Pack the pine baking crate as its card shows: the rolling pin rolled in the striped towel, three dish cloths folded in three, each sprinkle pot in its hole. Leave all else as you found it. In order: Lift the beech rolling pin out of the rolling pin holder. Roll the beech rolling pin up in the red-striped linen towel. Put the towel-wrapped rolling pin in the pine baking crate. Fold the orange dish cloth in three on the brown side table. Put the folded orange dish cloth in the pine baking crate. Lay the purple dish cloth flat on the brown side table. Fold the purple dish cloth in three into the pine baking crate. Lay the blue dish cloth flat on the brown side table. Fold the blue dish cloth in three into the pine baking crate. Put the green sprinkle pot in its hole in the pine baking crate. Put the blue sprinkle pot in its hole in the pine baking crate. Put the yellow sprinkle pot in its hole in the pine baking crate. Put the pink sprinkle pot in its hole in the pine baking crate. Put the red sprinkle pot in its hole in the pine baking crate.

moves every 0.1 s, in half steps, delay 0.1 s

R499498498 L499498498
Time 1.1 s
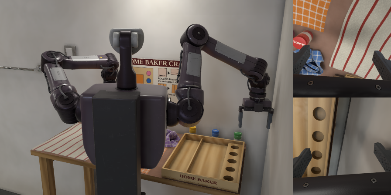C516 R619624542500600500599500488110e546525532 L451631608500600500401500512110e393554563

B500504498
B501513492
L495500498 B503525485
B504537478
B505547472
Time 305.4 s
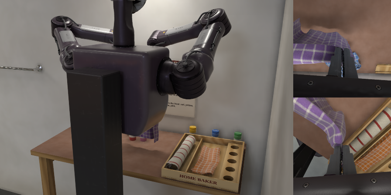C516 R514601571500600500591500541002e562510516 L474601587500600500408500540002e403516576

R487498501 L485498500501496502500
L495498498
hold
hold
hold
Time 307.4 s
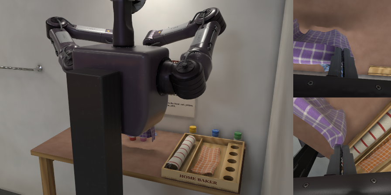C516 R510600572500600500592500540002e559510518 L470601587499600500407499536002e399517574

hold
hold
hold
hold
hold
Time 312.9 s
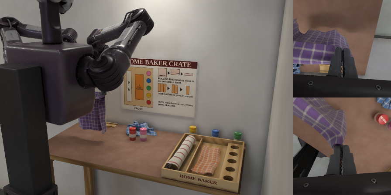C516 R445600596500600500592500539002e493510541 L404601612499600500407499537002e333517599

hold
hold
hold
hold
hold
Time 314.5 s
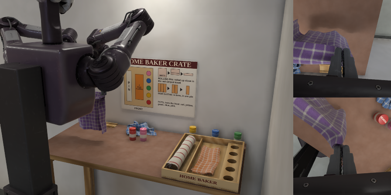C516 R445600596500600500592500539002e493510541 L404601612499600500407499537002e333517599

hold
R504498500 L504498500
R507498506 L507498506
R512500514 L512498514
R517500521 L516500524
R520500529 L520500529
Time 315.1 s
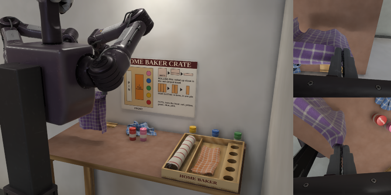C516 R446600598500600499592500539002e492510541 L406601614499600500407499537002e335517600

R523502532 L521500530
R522502532502500499500 L522500532
R521500530 L522500532502498499500
R519500531 L519500531e527494509
R519502531 L518500529e529492508
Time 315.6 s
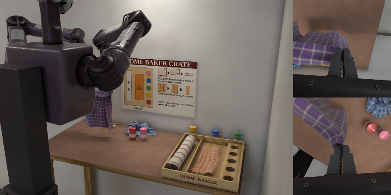C516 R452601607500600500592500540002e490512544 L412601623499600500407499537002e342516603

R517504527 L516502528e527496509
R517504527502498499500 L516504528499500498500
R514506529 L516502528
R514506529 L514504529
R514508529 L512508530
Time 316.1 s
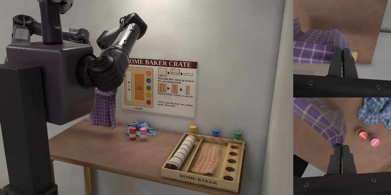C516 R457602616500600500591500540002e485515547 L416602632500600500407500537002e349515605

R514514529 L512512530502498499500
R514520529 L515520531
R511526528 L514526529
R510526520 L507526519
R505526507 L505526507
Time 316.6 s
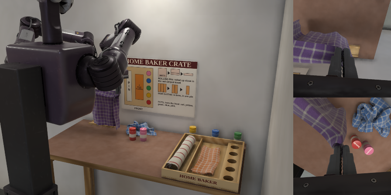C516 R461607626500600500591500541002e479521552 L420607642501600500407501536002e356518608

R499524492 L499522492e510506504
R495522476e509504501 L494520479e501506504
R492520464 L491518467e490518506
R489520461 L488522460e480528508
R488520460 L486520460e481526506
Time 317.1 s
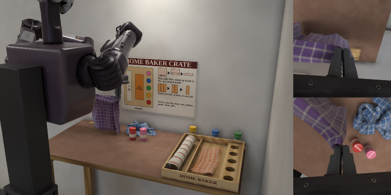C516 R460614624501600500591499541002e482523552 L419614639501600500407500536002e354520609

R486520460 L486520460498500501500e486516502
R489522461 L487520462
R490520463498500501500 L490520463
R490520463 L490520465
R488522464 L488520466
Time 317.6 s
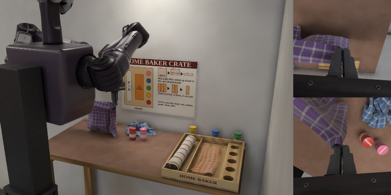C516 R456621614500600500591500540002e488523550 L415621629500600500407500536002e348525609

R488520466 L488520466
R491518467 L489520468
R491520467 L488520466
R490522465e506506500 L490522465e489526504
R491522467 L492522469
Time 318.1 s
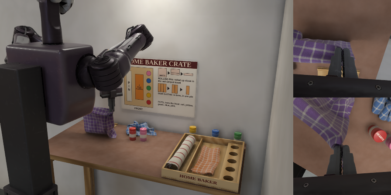C516 R453627605500600500591500540002e493525549 L412627621500600500407500536002e345528609

R490522470 L490522470
R490524470 L490524470
R492524469 L490524470
R492526469 L490524470e493522503
R490526470 L490526470e491532504
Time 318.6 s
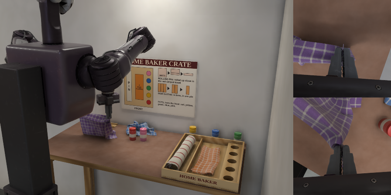C516 R450634597500600500591500540002e495528549 L409634613500600500407500536002e342534610

R491526471 L491526471
R491526471 L491526471
R493526471 L493526471e499522503
R493526471 L493526471e494532502
R491526471 L491526471
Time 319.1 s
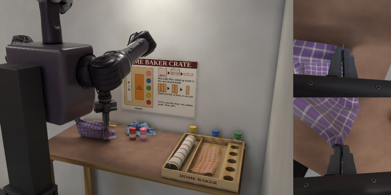C516 R447642590500600500591500540002e496532550 L406642606500600500407500536002e340540610

R491526471 L491526471
R491528471 L491526471e498522501
R491528471 L491526471e496530500
R491528471 L491528473e498526501
R491526471 L491528473e499520503
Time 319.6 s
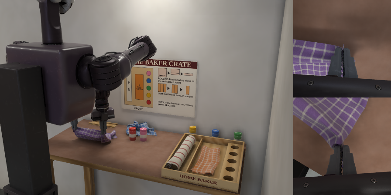C516 R444650583500600500591500540002e496537551 L403650598500600500407500536002e339548610

R493526471 L493526471
R493528471 L491526471e496522500
R491526471 L491526471e494530496
R491524471 L492524469e497526497
R490522470 L489522468
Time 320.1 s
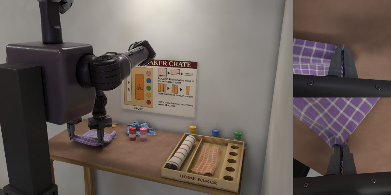C516 R441657575500600500591500540002e495542553 L401658591500600500407500536002e338554610

R491522467 L489520468
R491520467 L491520467e497522497
R488520466e506534498 L491520467e491530493
R488518466e506534498 L488520466
R488516466 L488518466
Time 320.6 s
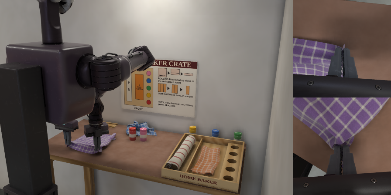C516 R438664567500600500591500540002e495549553 L397664583500600500407500536002e337561609

R488516464 L488514464
R488514464 L490512463e493520494
R488510466 L488510466e489524489
R493508471e503524497 L491508471
R496506478e509526494 L494504479
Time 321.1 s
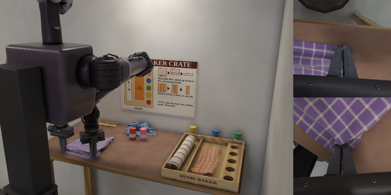C516 R435668558500600500592500540002e493554554 L394668574500600500407500536002e335566607

R497502486e509522494 L497502486
hold
hold
hold
R501500497
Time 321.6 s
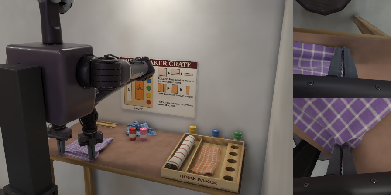C516 R434669555500600499591500540002e495559553 L393669571500600500407500536002e335567607

L501500497
R501502497
L501502497
R501502497
hold
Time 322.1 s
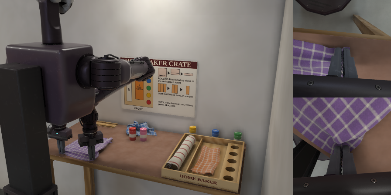C516 R434669555500600499591500540002e495559553 L393670571500600500407500536002e335568607

R499502498 L501502497
hold
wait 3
R503500497501500502524 L499500498500500500534
R504500494 L494500500
R508502493 L492500501
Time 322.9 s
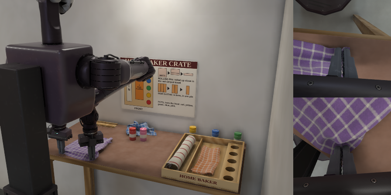C516 R434670555500600500591500541002e495559552 L393670571500600500407500536002e335568607

R508500493 L489500500
R509500494 L489500500
R509502494 L490500502
R510500494 L492500501
R510500494 L492500501
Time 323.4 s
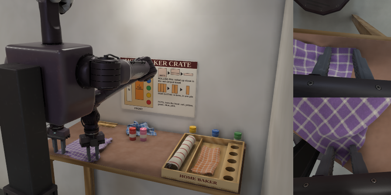C516 R436670554500600500591500540026e497559552 L390670572500600500407500536036e331566605

R507500495 L494500500
hold
hold
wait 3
R501492497502500499490 L499492498
R501482497502500499490 L500482500
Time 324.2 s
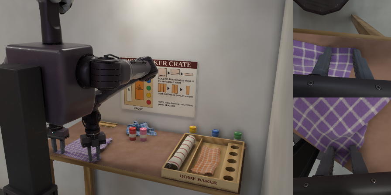C516 R437670553500600500591500540026e498559551 L389670572500600500407500536036e329566604

R500470500500500500474 L503470501500502500500
R503462503500498500500 L503462501500506500500
R506462509500490500500 L505462507502518499500
R510466515500486500500 L508466514500528500500
R514470524500484500500 L511468522501532502500
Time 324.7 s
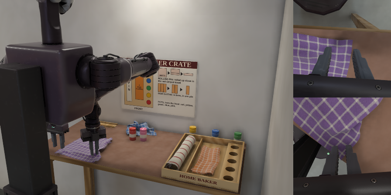C516 R438662555500600500590500544005e500554551 L389662574501600500409501542036e327562603

R518474529500484500500e507468497 L513472527501532502500
R520476535500484500500e507468495 L515476531500534500500
R522480539500484500500e509474494 L513480533500534500500
R521484537500484500500e507478495 L513484533500532500500
R520486539502484499500e505484496 L516486535502532499500
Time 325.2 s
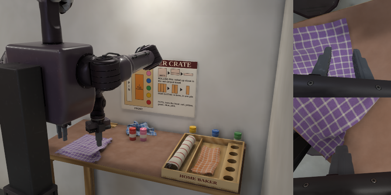C516 R443655564500600500582500557000e503545549 L392655582500600500428500569036e328558604

R519494536500484500500e501490497 L515492531503532501500
R518496534500484500500 L515496526501534502500
R516496530500484500500 L514498524500534500500
R516498530502484499500 L512498523500532500500e512488508
R514500529502484499500 L511498522500532500500
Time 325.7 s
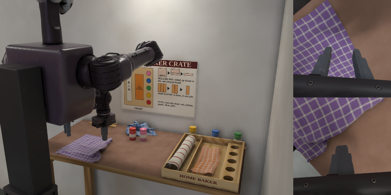C516 R448653574500600500572500569000e503542548 L397653591500600500453500588036e330556606

R514500529500484500500 L513498523502532499500
R514500529500484500500 L515500522502532499500
R515500531500482500500 L515500522500532500500
R515500531500482500500 L515500520500534500500
R516498528500484500500 L515500520500534500500
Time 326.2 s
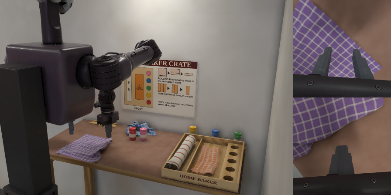C516 R452653583500600500560500580000e502540549 L400653598500600500483500599036e334555608

R513498527502484499500 L515500520500532500500
R514500529502484499500 L514498518503532501500
R514502529500484500500e483494507 L514500518503532501500
R513502527500484500500 L514502518500532500500e516494509
R510500524500484500500 L513500516500530500500
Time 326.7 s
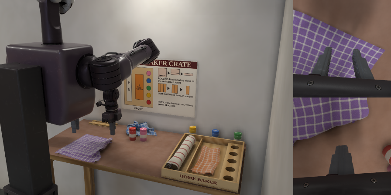C516 R456654592501600500546500589000e499539550 L404654604500600501516499599036e338554610

R510500520500488500500 L512500513500524500500
R507502512500492500500 L507502506500516500500
R503500507502494499500 L505500502502510499500
L502498499500506500500
R501498497 L501498497500502500500
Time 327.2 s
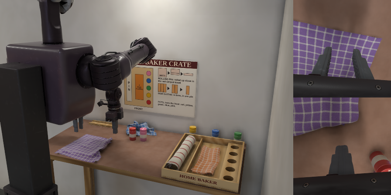C516 R458654598501600500536500593000e496539552 L407654608500600500535500594036e340553611

hold
hold
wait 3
R503500497
hold
hold
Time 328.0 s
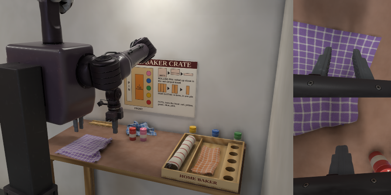C516 R458654598501600500536499593000e496539552 L407654608500600500536500593036e341553611

hold
R499502498 L501502497
R499508498 L501506497500502500500
R499518498499500503500 L502512495500506500500
R499524498 L504518494500508500500
R498530501 L504526494500508500500
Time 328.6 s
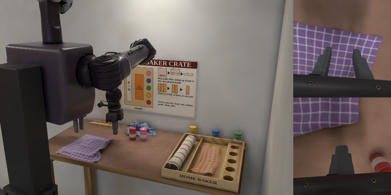C516 R458656598500600500536500593000e496541552 L407656608500600500538500592036e341554611

R494532502e494538507 L504530494500508500500
R493530503e498544505 L502530495500508500500
R492528501 L501532497500506500500
R490524502 L499530498
R490518502 L501524497
